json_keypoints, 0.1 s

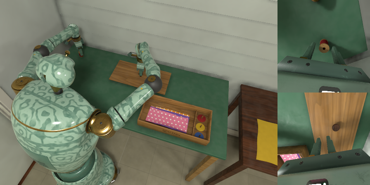R 640 -193 112, 0 0 -100, 96 27 0, 20. L 680 370 44, 1 -1 -100, 60 80 0, 55. Base. Camera -149 -528 1035, 55 24 -80, 43 -90 3
{"right": {"points": [640.1, -192.5, 232.1, 621.0, -198.2, 112.1, 659.2, -187.5, 112.0]}, "left": {"points": [679.5, 371.2, 164.5, 702.5, 400.1, 44.4, 657.7, 340.4, 44.6]}, "base": [0.0, 0.0, 0.000]}

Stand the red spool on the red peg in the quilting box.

{"right": {"points": [640.0, -192.5, 232.0, 620.9, -198.2, 112.0, 659.2, -187.5, 112.0]}, "left": {"points": [679.2, 371.0, 164.6, 690.2, 383.9, 44.6, 669.4, 356.2, 44.7]}, "base": [0.0, -0.1, 0.000]}
